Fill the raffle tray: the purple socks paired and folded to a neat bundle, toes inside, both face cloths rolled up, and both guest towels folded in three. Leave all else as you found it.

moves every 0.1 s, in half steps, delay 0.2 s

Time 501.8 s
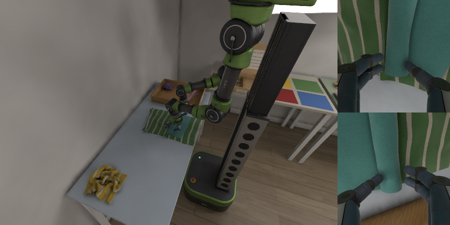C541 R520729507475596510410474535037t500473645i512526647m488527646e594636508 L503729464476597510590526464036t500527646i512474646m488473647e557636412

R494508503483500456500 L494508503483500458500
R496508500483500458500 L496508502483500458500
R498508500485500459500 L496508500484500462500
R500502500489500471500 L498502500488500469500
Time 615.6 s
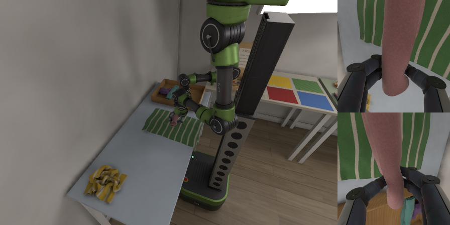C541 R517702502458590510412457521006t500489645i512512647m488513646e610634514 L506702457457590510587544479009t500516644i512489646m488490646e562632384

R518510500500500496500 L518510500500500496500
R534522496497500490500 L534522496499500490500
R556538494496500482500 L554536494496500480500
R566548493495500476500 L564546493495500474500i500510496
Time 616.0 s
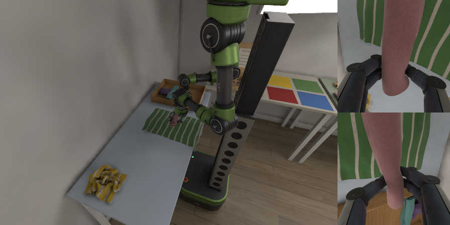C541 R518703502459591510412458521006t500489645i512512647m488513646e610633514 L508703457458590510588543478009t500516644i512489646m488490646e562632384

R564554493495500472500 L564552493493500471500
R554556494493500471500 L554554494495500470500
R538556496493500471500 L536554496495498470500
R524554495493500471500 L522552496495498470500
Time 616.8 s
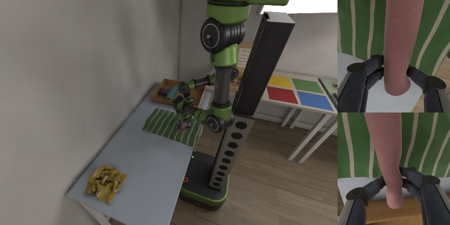C541 R533720500488599503404487523006t500489645i512511647m488512646e603635512 L522720455487599503596513477009t500517645i512491645m488491645e558634391

R479532508497500490500 L479532508497500490500
R475530511 L477530509497500492500
R475528511500500496500 L475528509
R477524511 L477524509
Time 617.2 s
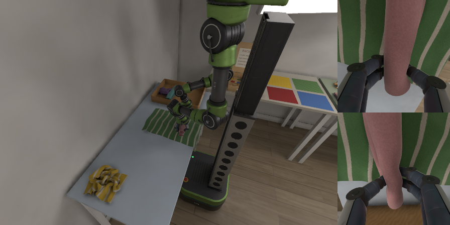C541 R531727501495600501403495524006t500488645i512511646m488512646e594636511 L520727456495600501597505476009t500517645i512491645m488492645e553636399

R481518508 L481518508
R485512506 L487514506
R492508503
L496502500
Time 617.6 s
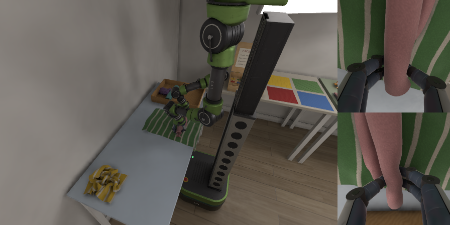C541 R527731503496600501403496524006t500488645i512511646m488512646e588636510 L516731458497600500597503476008t500517645i512491645m488492645e550636403

L500500500
hold
hold
R500498498t500512494i500490496m500491497 L500500498t500489495i500505498m500506497
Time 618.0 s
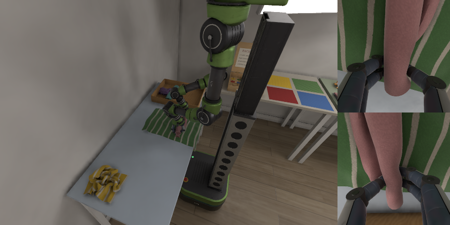C541 R526732503496600501403496524006t500488645i512511646m488512646e588636510 L515732458497600501597503476008t500517645i512491645m488492645e550636404

R498498498t500497499i500504500m500505500 L498500496t500501499i500492501m500492501
R498498498t500480501i500520501m500520501 Lt500515501i500478502m500477502
R498498498t500475500i500523500m500524500 L500498498500500502500t500520501i500475502m500475502
R498498498500500504500t500477500i500522499m500520500 L500498500503500506500t500519501i500479501m500478500
R498498500503500512500t500489499i500512499m500510499 L498498500503500512500t500509500i500489500m500489499
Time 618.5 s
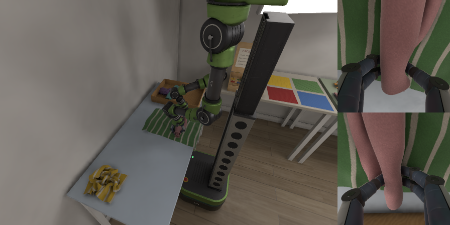C541 R525732503496600501403496524038t500472646i512526647m488527647e587636510 L514732458497600501597503476038t500529645i512474647m488474647e550636404

R500496500504500520500t500497500i500505500m500504500 L498498500504500520500
R500494500505500526500m500501500 L500496500505500524500m500499500
R500494500505500528500 L500492500507500527500
R500494500507500527500 L500492498507500529500
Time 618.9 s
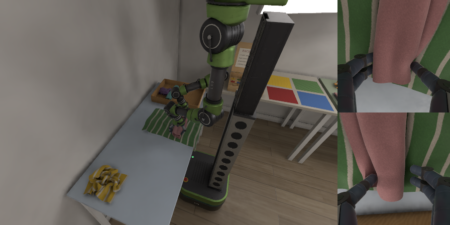C541 R524731503487599503404487523059t500461645i512537647m488537646e592636510 L513732458487599503596513477058t500538646i512463647m488463646e552636400

R498492500507500529500 L498492500507500529500
R500492500507500529500 L498492500507500529500
R500492500507500529500 L500492500507500529500
R500492500505500530500 L500492500507500529500
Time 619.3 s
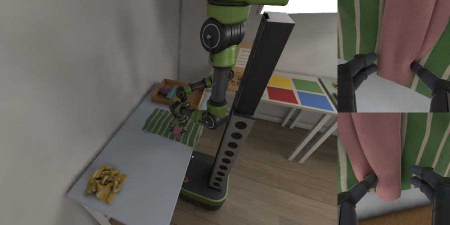C541 R524730503471595507407470522059t500462646i512537647m488537646e601635512 L513730458471595507593530478058t500539646i512463647m488463647e556635393

R500490498505500530500 L502492500507500529500
R502490500507500529500 L502490500507500527500
R502490500507500529500 L502490500507500527500
R502490500507500527500 L502490500507502527500
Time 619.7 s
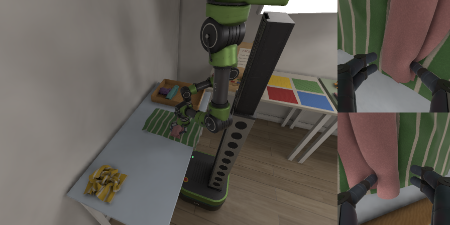C541 R523729503455589511414454521059t500462646i512537647m488537646e609634514 L512729458455589510586546479058t500539646i512463647m488463647e557634387

R502490500505500526500 L500490500507502525500
R500490500504500522500 L500492498506500521500
R500494498
hold
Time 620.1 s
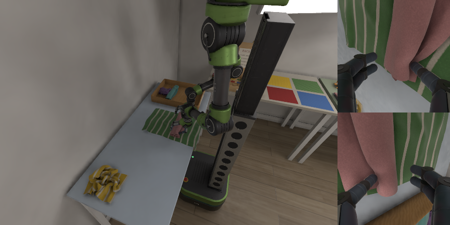C541 R523727503443581514422441519059t500462646i512537647m488537646e615632517 L512727458442581514578559481058t500539645i512463647m488463647e555632381

hold
hold
hold
hold
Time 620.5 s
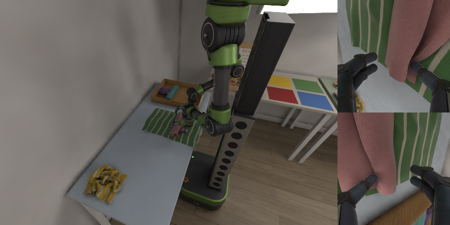C541 R523726503440579515423439519059t500462646i512537647m488537646e616631518 L512727458440579514577561482058t500539646i512463647m488463647e555632381

hold
R496496502500502498500 L492496503500502496500
R491494505497502494500 L485492506499504494500
R485492506497504494500 L479488508499506494500
R483490506500504496500 L475488507
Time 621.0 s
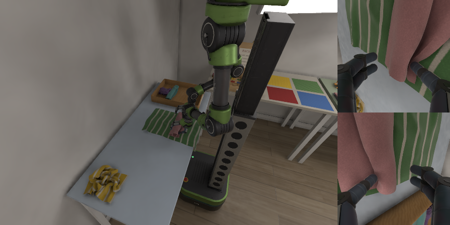C541 R522726504441580515423440520059t500462646i512537647m488537646e616632517 L511726459442580515578560481058t500539645i512463647m488463647e556632381

R479488506500506498500 L471488509498504500500
R477486507 L469488510498504500500
R475486507500506500500 L467488510500506500500
R473488509 L467488510
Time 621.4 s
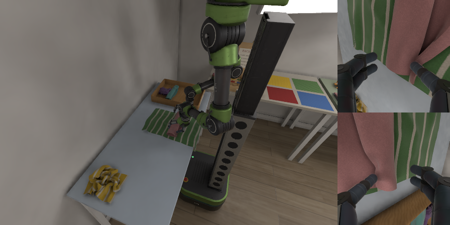C541 R519724505443581516422441522059t500462646i512537647m488537646e613633515 L506724460443581516578559478058t500539646i512463647m488463647e557633384

R473490509500504500500 L467490512500504500500
R471494511500504500500 L465492514500504502500
R471494511500506500500 L463494514498504502500
R471496511 L463496512498506500500
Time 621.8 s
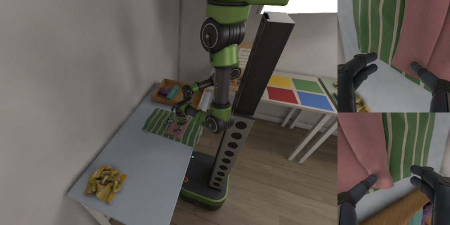C541 R514723506444581517423441524059t500462646i512537647m488537646e610633514 L500722462444581518577559476058t500539645i512463647m488463647e558634388

R469500512500506500500 L459500515
R465504514 L458502517500504500500
R462506516500504500500 L456504519500504500500
R462504516502504500500 L456504519500504500500
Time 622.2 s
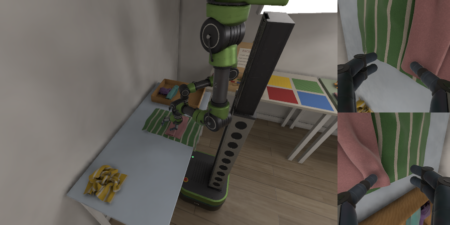C541 R508723509444581519423441527059t500462646i512537647m488537646e605635512 L493722465445581519577559473058t500539645i512463647m488463647e556635393

R462504518502506500500 L456504519500504500500
R464502518 L456504519500504500500
R464504518500506500500 L456502521500506502500
R466502518 L460502521
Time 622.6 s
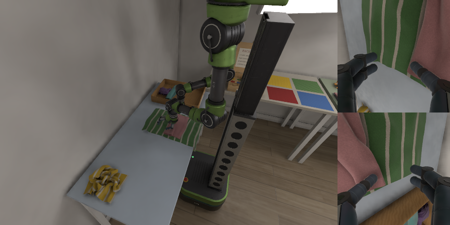C541 R502723512445581521424441528059t500462646i512537647m488537646e599636511 L486723469445581520576559472058t500539645i512463647m488463647e553636399

R477502513 L473502513
hold
hold
L502498500
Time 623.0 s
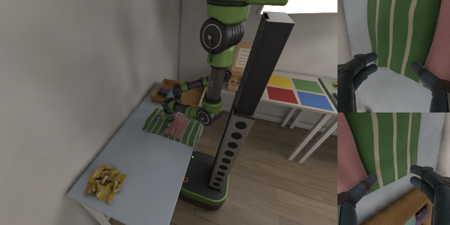C541 R497724515446581521424442530059t500462646i512537647m488537646e594636510 L480724471445581522575559470058t500539646i512463647m488463647e550636404

hold
hold
hold
R502488498500502500500t500503500i500497500m500498500 L502488500500500498500t500497500i500503500m500503500
